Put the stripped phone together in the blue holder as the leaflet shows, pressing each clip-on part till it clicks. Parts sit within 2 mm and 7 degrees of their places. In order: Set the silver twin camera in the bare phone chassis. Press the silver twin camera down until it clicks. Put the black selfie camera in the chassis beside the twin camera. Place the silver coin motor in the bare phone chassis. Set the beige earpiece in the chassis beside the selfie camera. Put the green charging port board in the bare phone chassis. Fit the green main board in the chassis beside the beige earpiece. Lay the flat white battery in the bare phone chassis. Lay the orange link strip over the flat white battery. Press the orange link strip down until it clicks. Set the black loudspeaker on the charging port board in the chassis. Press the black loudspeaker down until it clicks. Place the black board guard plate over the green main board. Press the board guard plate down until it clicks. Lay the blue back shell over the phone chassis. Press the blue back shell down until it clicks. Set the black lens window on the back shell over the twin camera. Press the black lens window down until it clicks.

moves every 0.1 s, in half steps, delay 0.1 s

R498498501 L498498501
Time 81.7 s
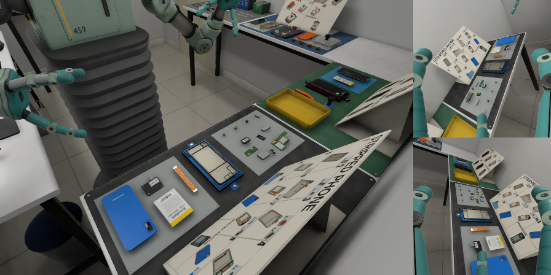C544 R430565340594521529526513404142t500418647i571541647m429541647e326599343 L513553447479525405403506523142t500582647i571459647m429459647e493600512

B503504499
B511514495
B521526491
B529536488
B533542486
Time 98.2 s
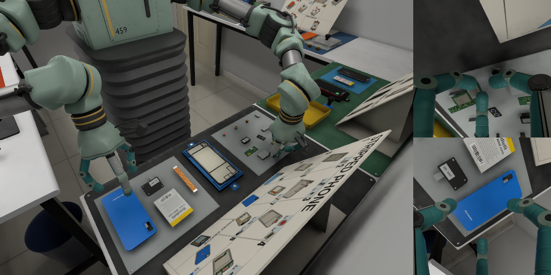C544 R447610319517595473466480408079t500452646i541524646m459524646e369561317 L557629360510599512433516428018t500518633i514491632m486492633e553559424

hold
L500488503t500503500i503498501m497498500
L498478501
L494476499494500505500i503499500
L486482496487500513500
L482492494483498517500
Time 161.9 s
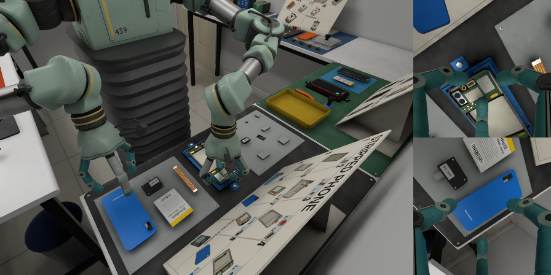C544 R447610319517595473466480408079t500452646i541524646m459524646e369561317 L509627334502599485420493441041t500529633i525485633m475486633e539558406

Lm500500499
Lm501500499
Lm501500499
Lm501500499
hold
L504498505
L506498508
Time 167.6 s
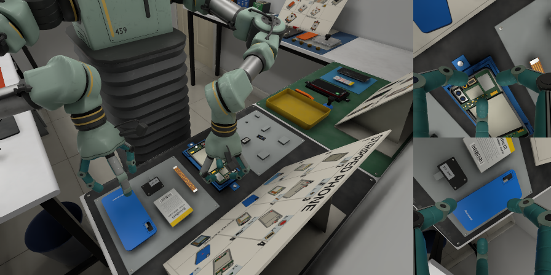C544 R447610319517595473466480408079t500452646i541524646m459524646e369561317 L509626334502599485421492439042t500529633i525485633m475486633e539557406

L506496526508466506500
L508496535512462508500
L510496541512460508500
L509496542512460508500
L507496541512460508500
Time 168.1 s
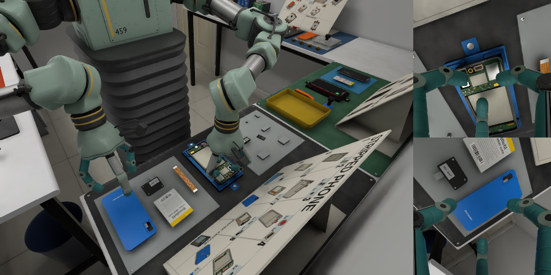C544 R447610319517595473466480408079t500452646i541524646m459524646e369561317 L510625340499600492439494421042t500529633i525485633m475486633e541557407

L508496535512462508500
L507498528509464508500
L502500519507472505500
L502506512
L499508506501494502500e494514499
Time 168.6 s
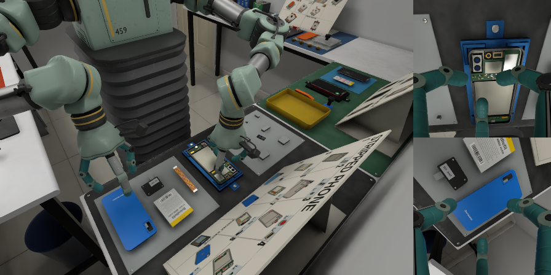C544 R447610319517595473466480408079t500452646i541524646m459524646e369561317 L511626346495600499462497408042t500529633i525485633m475486633e544559411

L500508503e493514498
L500504503e493512498
hold
L501500504
hold
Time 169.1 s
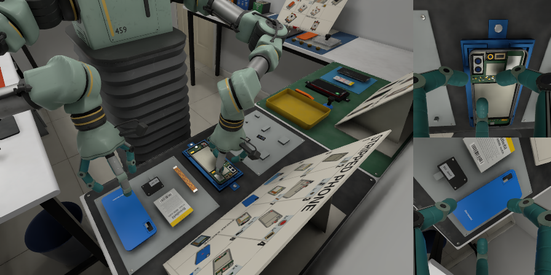C544 R447610319517595473466480408079t500452646i541524646m459524646e369561317 L511627347495600499463497407042t500529633i525485633m475486633e543561411

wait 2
L497496503
L494496502
L491496502
L490498503
L490498503
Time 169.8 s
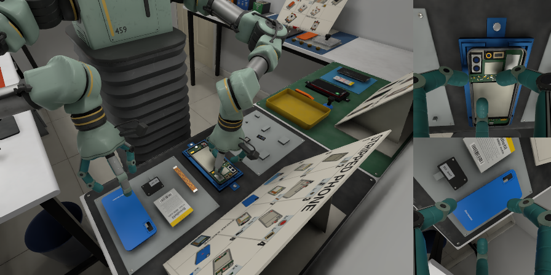C544 R447610319517595473466480408079t500452646i541524646m459524646e369561317 L510627346495600499463497407042t500529633i525485633m475486633e543561411

L490498503
hold
L495498504
hold
hold
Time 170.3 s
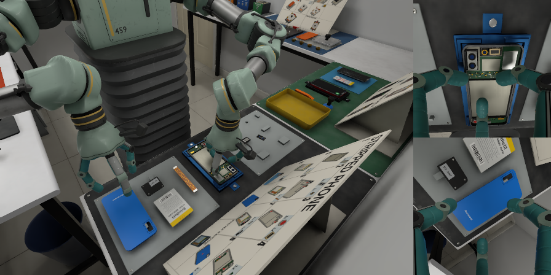C544 R447610319517595473466480408079t500452646i541524646m459524646e369561317 L509627347495600499463497407042t500529633i525485633m475486633e542561411

hold
R513496500504500502500 L500488503t500495500i496502500m504502500
R527498496508500504500 L501478504499500498500i496503500
R554504490511500504500e557490484 L507470512488500492500t500495500i496503500m504502500
R574514486510500502500e575494485 L516470526475500485500t500497500i496503500m504502500
R593522484507498502500e591502488 L532468551468500483500t500497500m503502500
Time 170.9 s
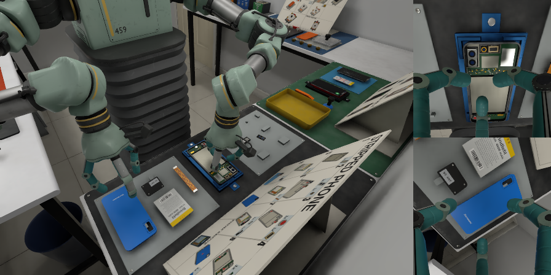C544 R451610318516596477466483407079t500452646i541524646m459524646e373561316 L509625347496600497463496407033t500524633i521488633m478488633e543560411

R600528483508498504500e599502491 L545464571468498483500t500501499i498501499m501501499
R601532482514498507500e606504496 L555462587475498485500t500499499i496502498m504502498
R597534480517500512500e612502501 L559462591480498485500t500501500i499500500m501501500
R579532482526500520500 L562464591489500486500t500498500i497502499m503502499
R555526486530500524500 L564466590493500488500t500499501i501499501m499499501
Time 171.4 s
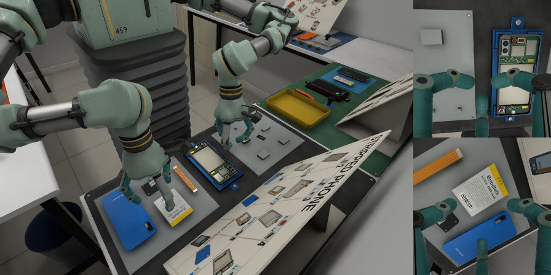C544 R471617313512598486467490406079t500452646i541524646m459524646e394561314 L519618360509597476463481409025t500522632i517490632m483490631e556557430

R529514494522500518500 L562468589500500490500m499499501
R512504498512500508500 L562472589505498493500
L561474590508498494500
L561478590509498495500
L561482587506500495500
